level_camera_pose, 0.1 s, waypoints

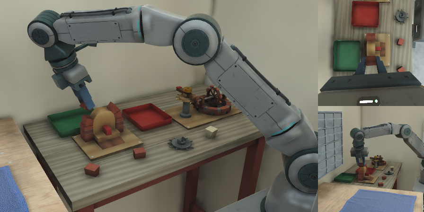R -184 371 806, 32 92 22, 65 -4 -76, 29. Camera 497, 2 42 91, 100 -4 0
R454593452532592522565496424029

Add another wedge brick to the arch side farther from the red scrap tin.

R455596452535590525558500418021
